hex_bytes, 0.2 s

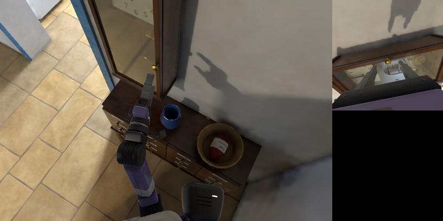R -43 769 421, 21 0 98, 0 100 0, 74. Camera 2191, 1 92 38, 100 -2 0

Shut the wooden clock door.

7FE7FE6B9800800800547
